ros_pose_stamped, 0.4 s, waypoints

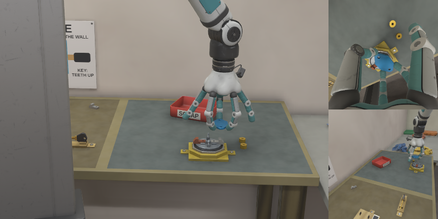R 234 -551 84, 0 0 -100, -97 24 0, 54, tips 0 -34 146, 89 -29 145, 21 28 146, -21 29 147, -95 -31 143. Camera -1098 -96 647, 91 -20 -35, -21 -98 1
pose: {position: {x: 0.2343, y: -0.5506, z: 0.0844}, orientation: {x: -0.618, y: 0.786, z: 0.001, w: 0.002}}
gripper: {position: 0.0536}
thumb: {thumb_x: 0.0000, thumb_y: -0.0336, thumb_z: 0.1460}
index: {index_x: 0.0890, index_y: -0.0293, index_z: 0.1453}
middle: {middle_x: 0.0207, middle_y: 0.0282, middle_z: 0.1463}
ring: {ring_x: -0.0214, ring_y: 0.0287, ring_z: 0.1467}
little: {little_x: -0.0950, little_y: -0.0312, little_z: 0.1431}

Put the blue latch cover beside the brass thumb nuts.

pose: {position: {x: 0.2529, y: -0.6214, z: 0.0641}, orientation: {x: -0.623, y: 0.782, z: 0.000, w: 0.001}}
gripper: {position: 0.0386}
thumb: {thumb_x: 0.0000, thumb_y: -0.0269, thumb_z: 0.1442}
index: {index_x: 0.0888, index_y: -0.0294, index_z: 0.1454}
middle: {middle_x: 0.0139, middle_y: 0.0230, middle_z: 0.1434}
ring: {ring_x: -0.0154, ring_y: 0.0216, ring_z: 0.1441}
little: {little_x: -0.0996, little_y: -0.0328, little_z: 0.1395}
